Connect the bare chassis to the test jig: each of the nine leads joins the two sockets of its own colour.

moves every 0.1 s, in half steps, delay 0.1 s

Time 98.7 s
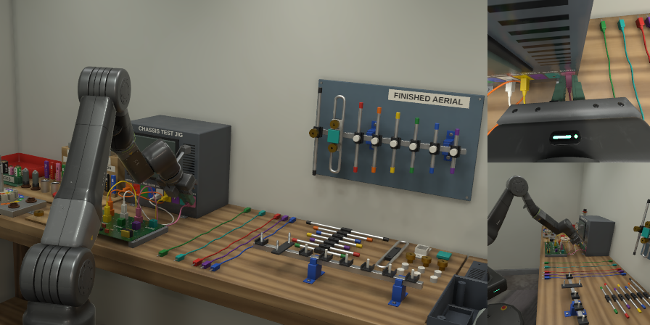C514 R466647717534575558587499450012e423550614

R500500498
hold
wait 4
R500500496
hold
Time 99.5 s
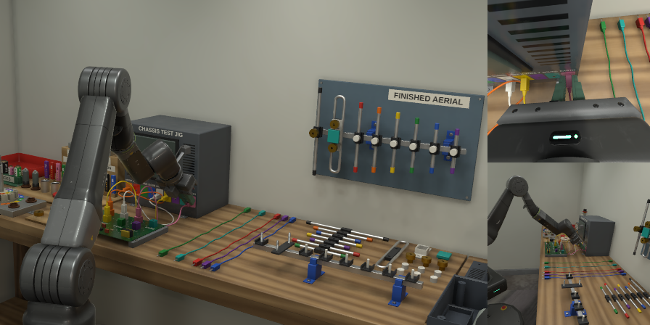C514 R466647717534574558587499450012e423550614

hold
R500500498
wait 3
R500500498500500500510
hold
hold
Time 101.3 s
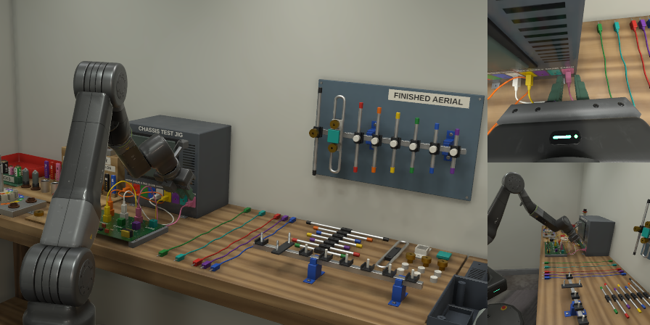C514 R464638711534574558586500450022e420543603

R511436438499546528500
R513472436501568542500
R513496438501576544500
R513506440499578542500
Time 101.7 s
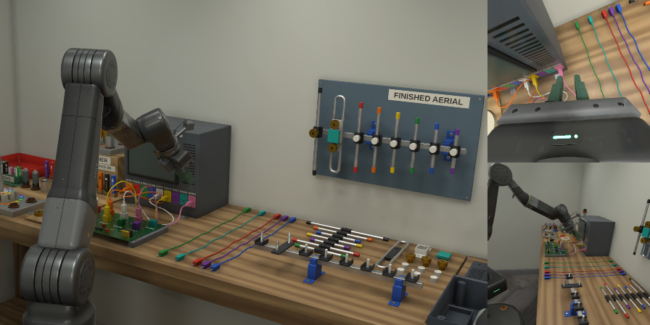C514 R465626700535580548566514427022e419538595

R511512440497580539500
R509514443496582535500
R508516445496582531500
R507518443495582529500
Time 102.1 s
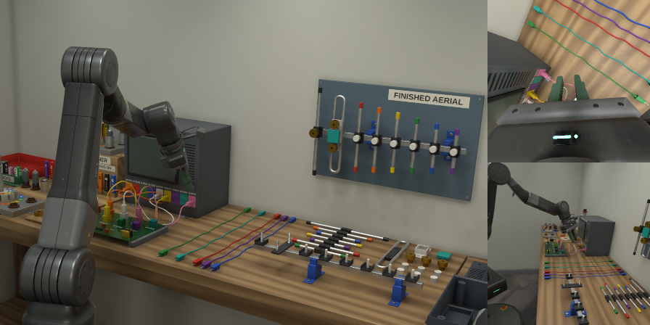C514 R467628688532591527508525404022e419538593

R507516443493584527500
R508516445491584523500
R508514445488582520500
R505514443486582518500
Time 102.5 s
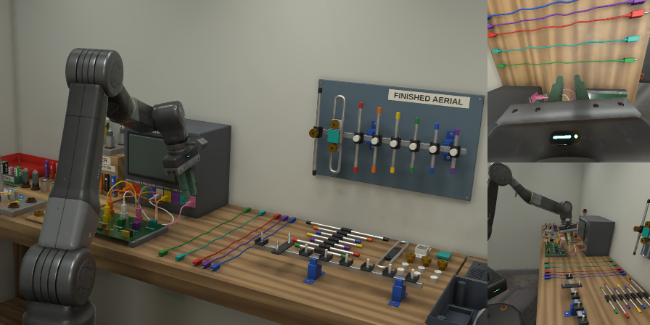C514 R469631674522598502440515422022e423539596

R504512445484582516500
R504514445479582513500
R504512445477580511500
R504512447473578509500
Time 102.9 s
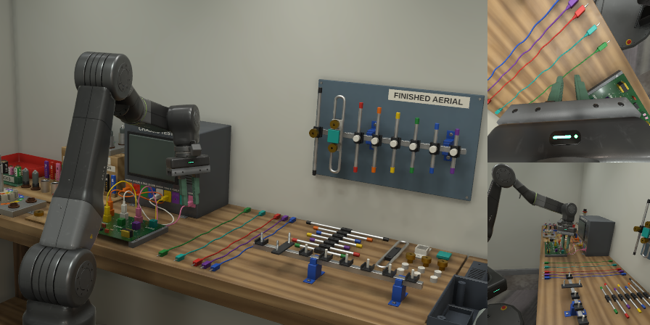C514 R470633664508598483407501463022e426541598

R504514447468576506500
R502516447464574504500
R502520445460568505500
R502530449457556507500
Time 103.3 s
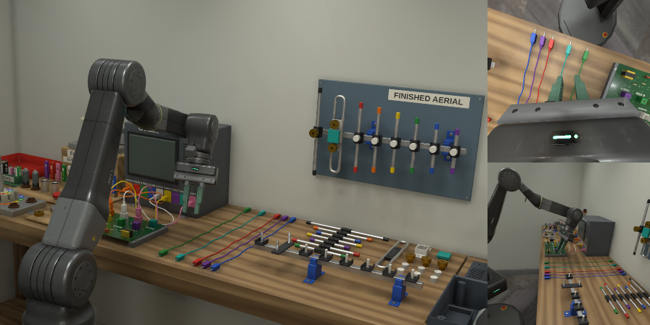C514 R470636653487592463402494520022e433545603

R501552458457536509500
R500562470465518510500
R500554484481508508500
R499538494
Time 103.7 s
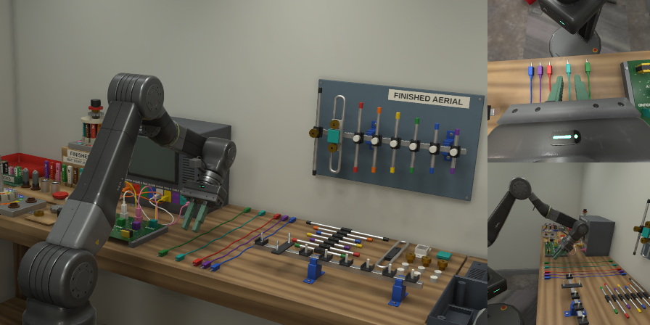C514 R471647644467575442413500550022e443556615

hold
R500506498
hold
hold
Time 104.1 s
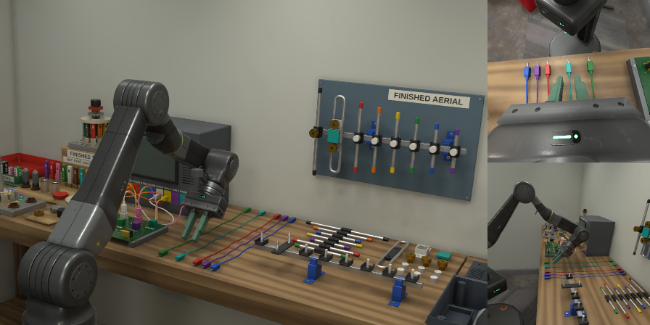C514 R471650643466574442413500550022e443557616

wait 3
R500502500
hold
R500502500
hold
hold
R483516476
R470530455500498500500
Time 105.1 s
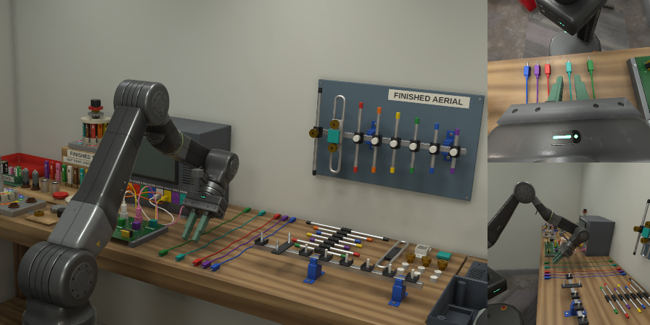C514 R470652642466574442413500550022e443556615

R475534457
R485532474
R492524485
R495512491
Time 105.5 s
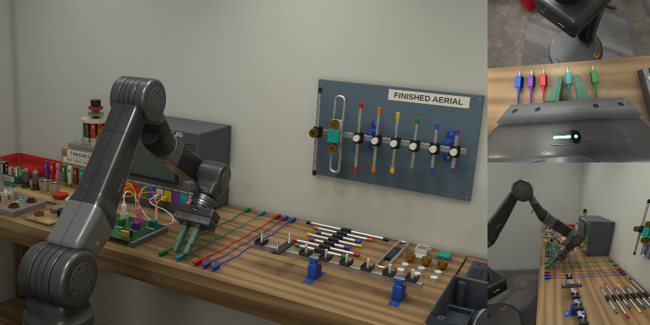C514 R466658636467574442413500549022e442555614

R500506496
R500502498500500500478
hold
hold
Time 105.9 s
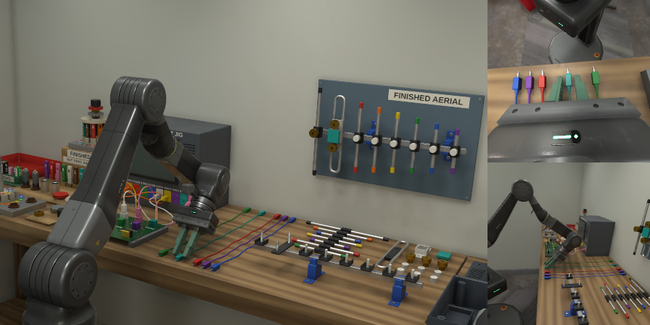C514 R466659635467574442413500549012e442555614

hold
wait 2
R498470498503500496500
R494434497511500491500
R490404503530500480500
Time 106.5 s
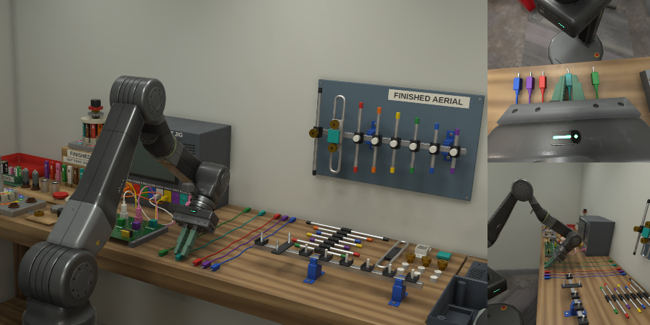C514 R466656635468575442413500549012e441553613

R490388513545500472500
R490378521553498468500
R491384525552498466500
R488404532547500458500
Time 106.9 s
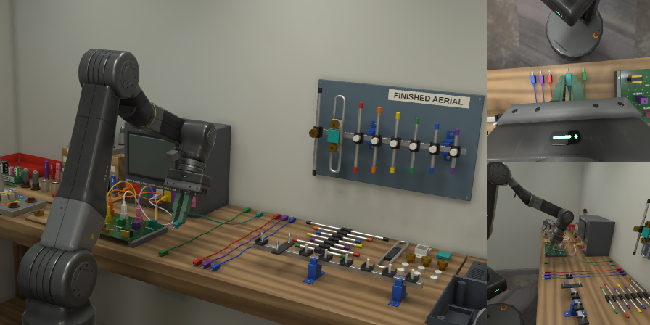C514 R463630638487595472413503549012e424533581

R486428538543502453500
R483458546538504449500
R482482552536504445500
R479502563538500447500
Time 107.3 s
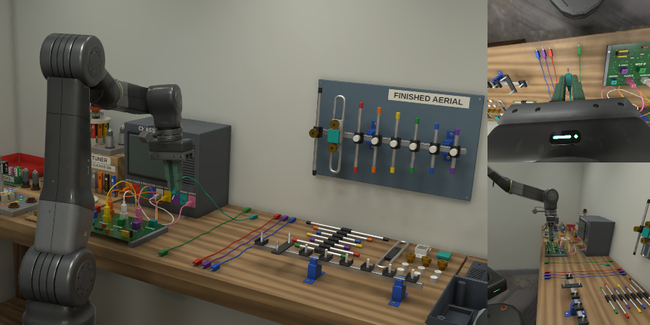C514 R461617646517599498416515553012e416529567

R476516569543496453500
R467528578548490462500
R460536585553484472500
R454540586551480490500
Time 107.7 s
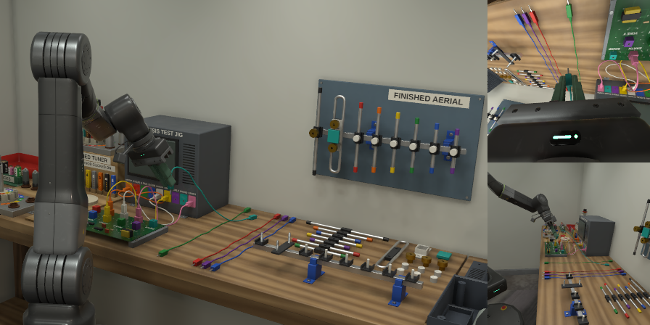C514 R454619663551580532423526558012e412529566

R453544582545478507500
R458554569534482516500
R462566557524486519500
R476570537514492514500
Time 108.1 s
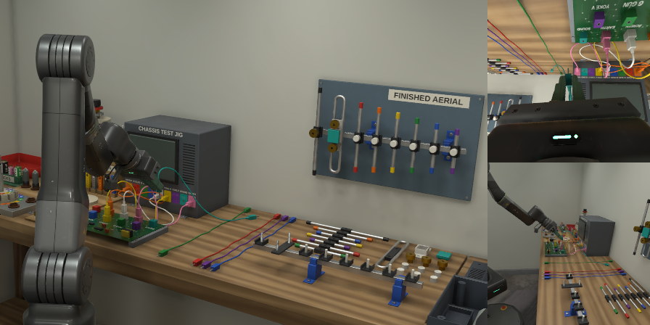C514 R445627678544568559416508553012e413531574

R492570515
R500556504
R504542500
R504524500
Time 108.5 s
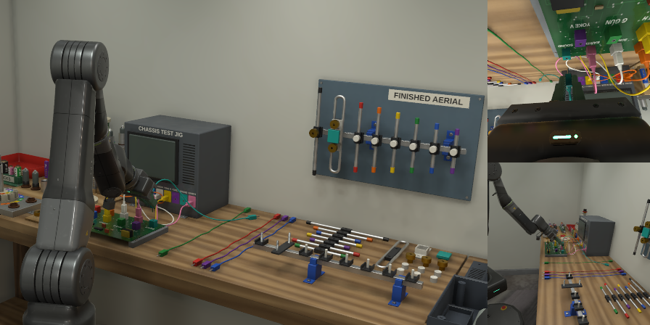C514 R441640683537567564414500550012e417534585

hold
hold
hold
hold
hold
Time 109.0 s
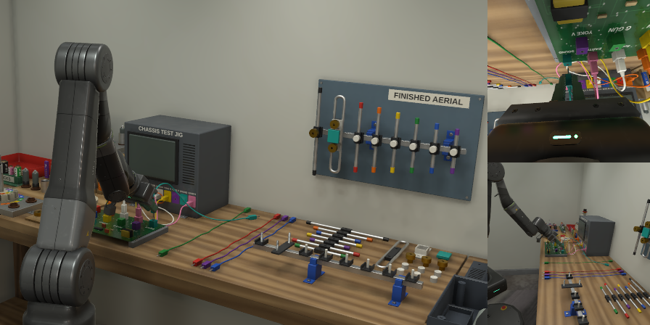C514 R442643683537567564414500551012e418535587

hold
R502502498
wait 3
R502502498
R503502494500498500500
R503504490
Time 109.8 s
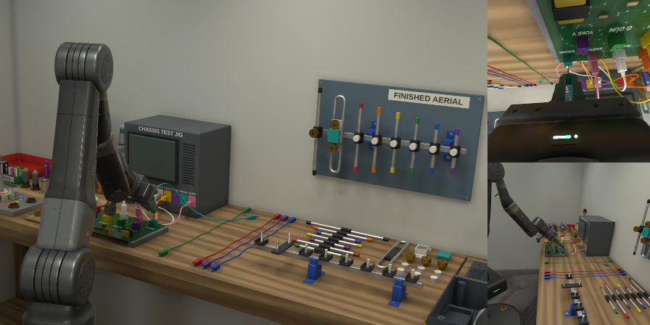C514 R442643683537567564414500550012e418535587

R503506490
R501510494
R500512500
R498508504
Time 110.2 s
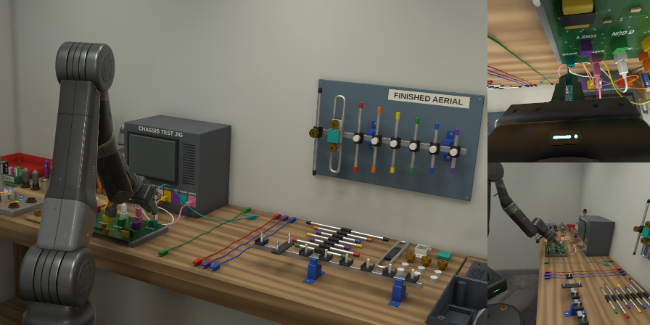C514 R442644681537567564413500550012e419535587

R497504508
R497502506
R498502504
R500504500
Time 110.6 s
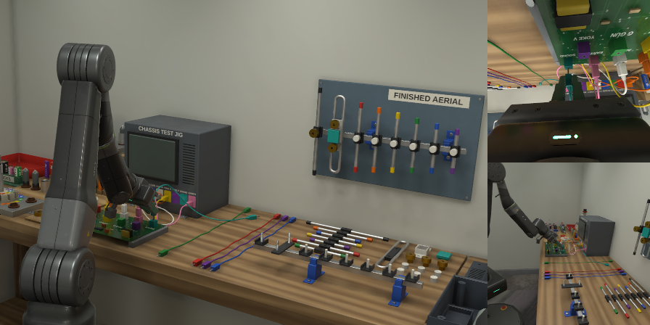C514 R442645683537567564413500550012e419535588

R500508500
R500512498
R502514498
R502514498
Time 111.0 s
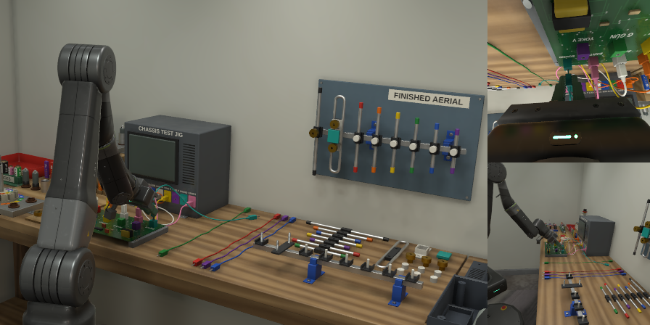C514 R442646683537567565413500550012e419536589

R502516498
R502518498
R502520498
R502524498496500502500
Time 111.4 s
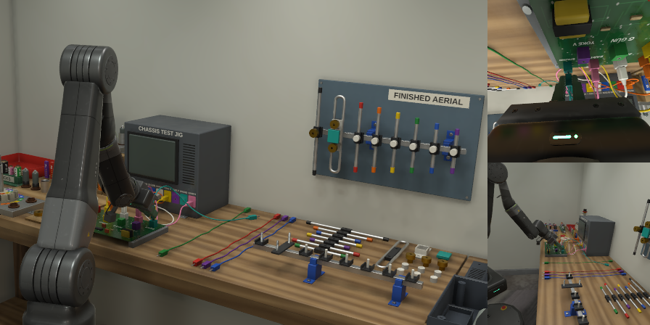C514 R442647683537566565413500550012e420536591

R502526498494500503500
R502524498494500503500
R500530498492500503500
R500536498
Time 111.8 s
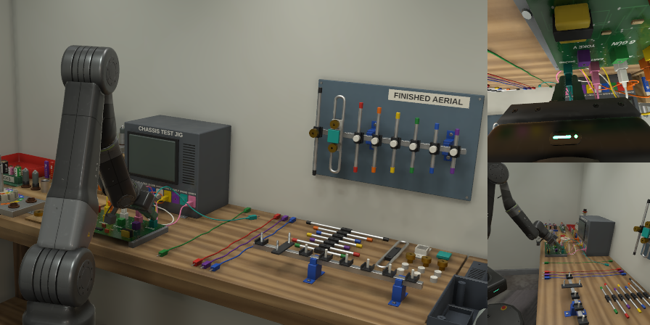C514 R442649683537566565413500550012e420537592

R502504500500500500500
R502504500498500502500
hold
hold
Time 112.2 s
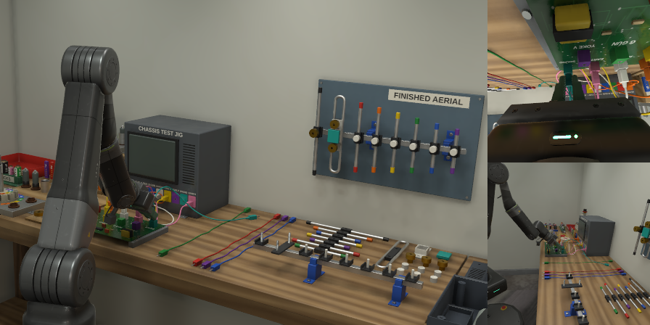C514 R442648683537567565413500550012e420537591

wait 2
R502502498
R502500498
R502498498
hold
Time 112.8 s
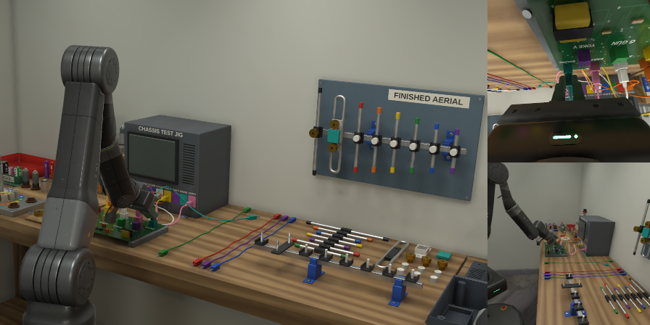C514 R442648683537567565413499550012e420537591

hold
R500502498500500500500
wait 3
R500502498500500500510
R500502498500500500509
hold
hold
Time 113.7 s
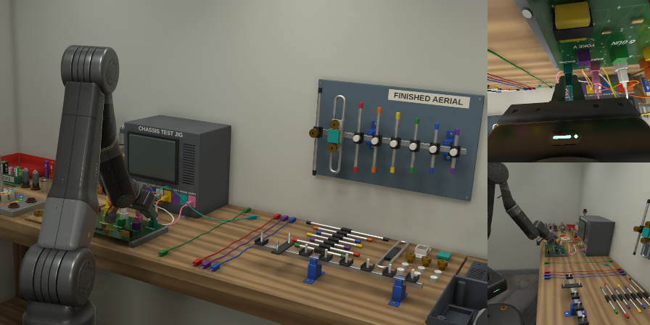C514 R442648683537567565413500550013e420537591

R500500498
R496480486
R489456475500500498500
R493436477500500496500
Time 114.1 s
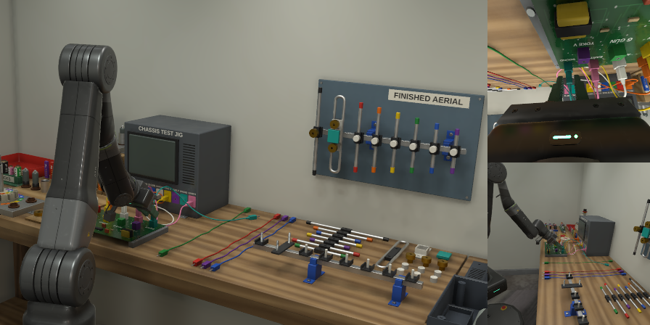C514 R441645681537567565413500550021e419536589

R507426489499502494500
R518424502499500494500
R523428507495498495500
R530442513491490489500
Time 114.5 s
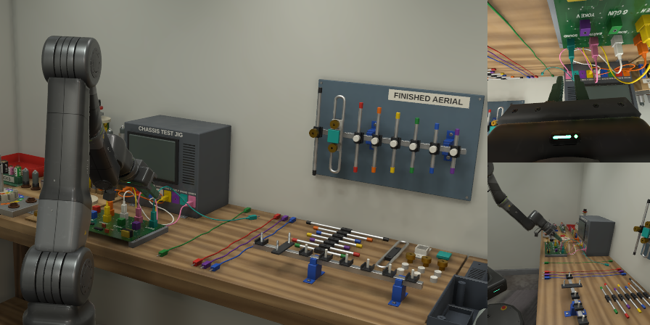C514 R443627680539566564413504549021e414531574

R536458516483480480500
R545474521476470471500
R547486523474464465500
R551498524469458461500
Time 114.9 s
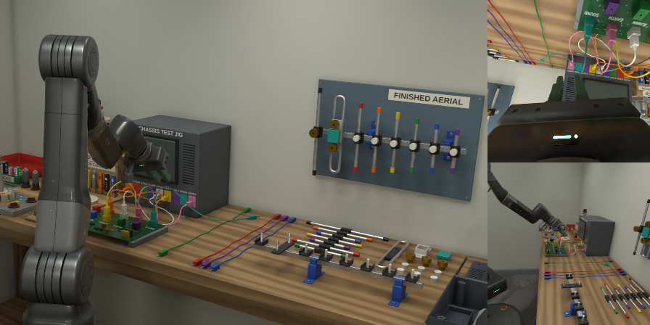C514 R452621685539569561408527528021e414531574

R553504524467454458500
R553510524464450454500
R555512524464448452500
R555514526464446454500
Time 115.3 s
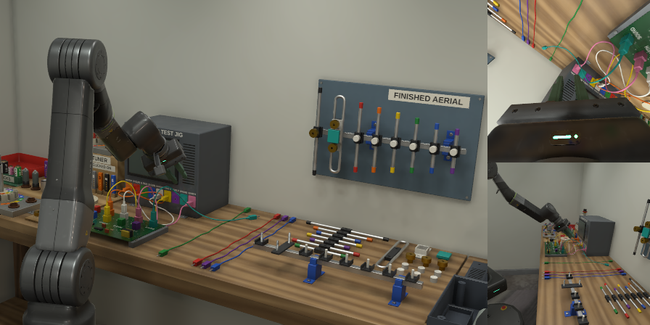C514 R462622689540571558417554490021e416532580

R555514524463446456500
R555512524465446456500
R553512526465444456500
R553514526465442456500
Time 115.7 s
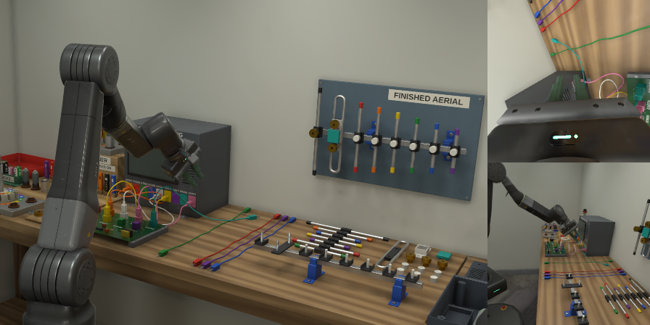C514 R475625696540573555456568441021e422537591

R553514526467442458500
R555512526467442458500
R553512526467440458500
R553512526469440457500
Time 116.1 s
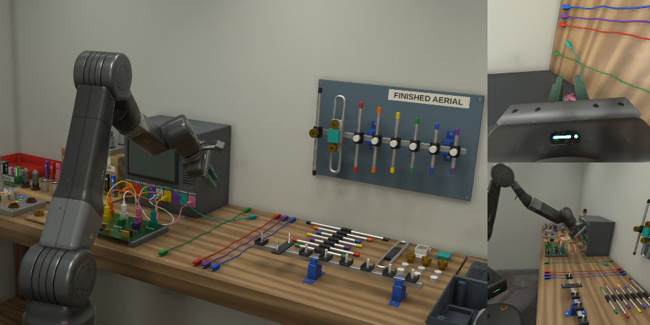C514 R487627702540575553508555417021e427541599

R553512526469440459500
R553514526469440459500
R553518526471438457500
R558526527471436457500
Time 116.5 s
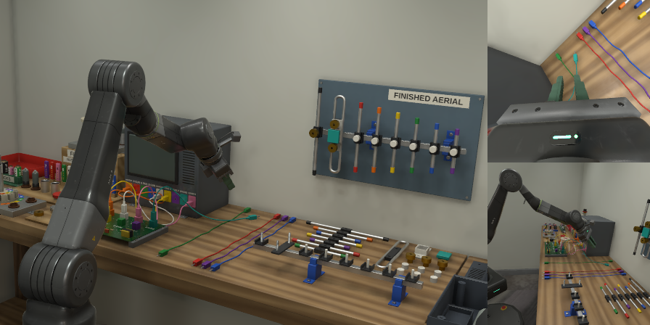C514 R499631708538575554558526423021e433546606

R560536529473438457500
R549562524482456470500
R534584516492478485500
R519578508497492494500
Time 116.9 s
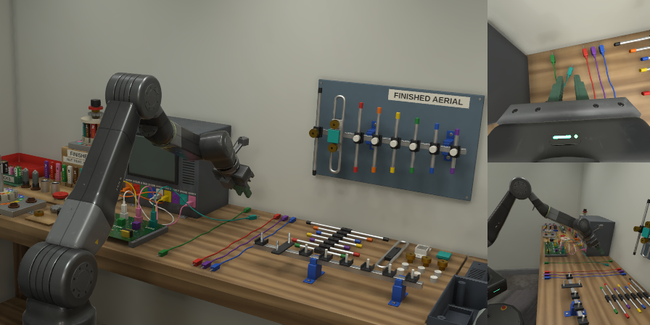C514 R509643713537575556583501444021e441555615

R506554501
R500526498
R500510498
hold
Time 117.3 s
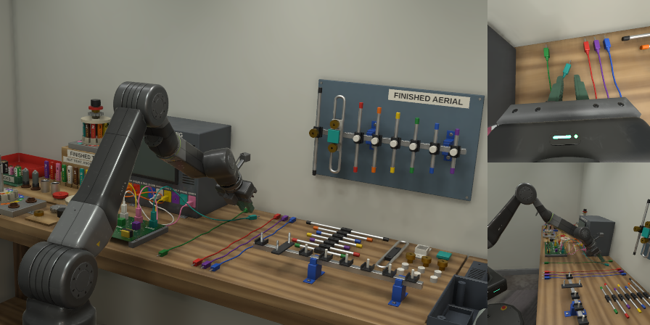C514 R510651714537575556583500445021e443558618

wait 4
R498500498
hold
R498500498
hold
hold
R505508511500514500506
R511516525500526500500
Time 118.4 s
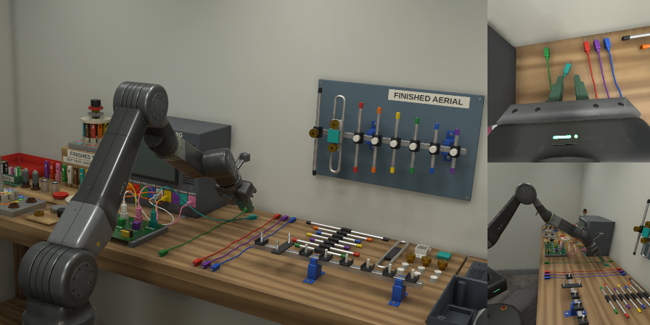C514 R510650714537575555583500444021e443558618

R512522531500532498500
R513518529500530498500
R515524522502520498500
R514528516502508500500
